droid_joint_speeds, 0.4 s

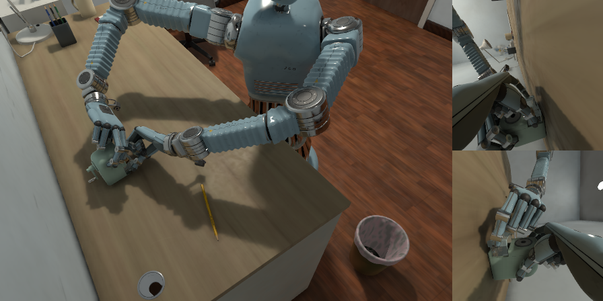R joints -50 94 44 100 18 32 21, 553 -425 828, 73 -20 -65, 45 86 24, 64, tips 16 44 128, 25 124 128, 6 124 128, -10 64 57, -22 62 51. L joints 109 12 -91 71 -9 14 32, 507 -388 780, 62 -60 -50, 70 72 1, 31, tips 16 -50 129, 16 -126 127, 7 -70 67, -9 -64 58, -21 -63 51. Torso joints 174. Camera 1003 56 1487, -62 -18 -77, -21 98 -6

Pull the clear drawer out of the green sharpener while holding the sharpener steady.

[0.00, 0.00, 0.00, 0.00, 0.00, 0.00, 0.00, 0.55, 0.000, 0.000, 0.000, 0.000, 0.000, 0.000, 0.000, 0.000, 0.000, 0.000, 0.000, 0.000, 0.000, 0.000, 0.000, 0.00, 0.00, 0.00, 0.00, 0.00, 0.00, 0.00, 0.67, -0.001, 0.061, 0.003, -0.008, -0.083, 0.011, 0.000, 0.000, 0.000, 0.000, 0.000, 0.000, 0.000, 0.000, 0.000, 0.000]
